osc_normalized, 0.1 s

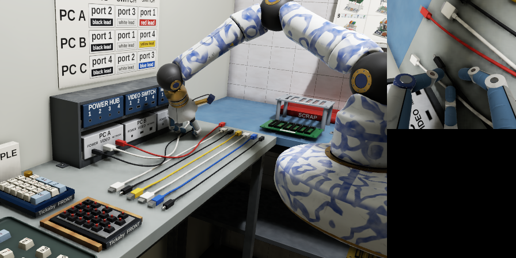R 596 -147 20, 12 -65 -75, -15 73 -66, 27, tips 0 -22 146, 18 10 146, -20 9 146. Base. Camera -35 862 383, 50 -82 -29, -84 -54 6

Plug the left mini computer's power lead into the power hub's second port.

[-0.037, -0.002, 0.001, 0.000, 0.000, 0.000, 0.59, 0.000, 0.000, 0.000, 0.000, 0.000, 0.000, 0.000, 0.006, 0.002, 0.000, 0.000, 0.000]
